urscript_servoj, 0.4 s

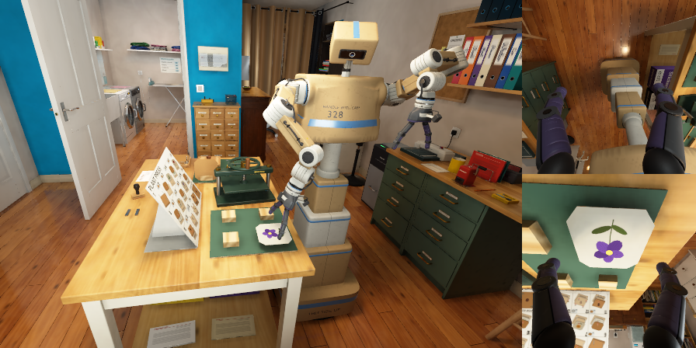R joints 85 27 -126 72 -69 -8 141, 414 -406 882, -1 -37 -93, 100 -2 -1, 126, tips 0 -81 142, 0 80 143. L joints 124 10 -105 90 -82 33 -102, 389 128 1183, 0 0 -100, 0 -100 0, 126, tips 0 75 146, 0 -74 147. Torso joints 616. Base. Camera 1200 -639 1464, -89 19 -41, 19 98 5
servoj([1.4784, 0.4633, -2.1909, 1.2652, -1.2091, -0.1399, 2.4638]) # right
rq_move(0) # right
set_thumb([0.000, -0.081, 0.142]) # right
set_index([0.000, 0.080, 0.143]) # right
servoj([2.1700, 0.1767, -1.8309, 1.5755, -1.4264, 0.5815, -1.7779]) # left
rq_move(0) # left
set_thumb([0.000, 0.075, 0.146]) # left
set_index([0.000, -0.074, 0.147]) # left
set_torso([0.616])
set_base([0.000, 0.000, 0.0000])

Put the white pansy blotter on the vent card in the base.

servoj([1.4588, 0.4570, -2.1933, 1.2443, -1.1900, -0.1458, 2.4554]) # right
set_thumb([0.000, -0.082, 0.142]) # right
set_index([0.000, 0.081, 0.143]) # right
servoj([2.1703, 0.1758, -1.8318, 1.5735, -1.4267, 0.5823, -1.7794]) # left
set_base([0.000, 0.000, 0.0001])
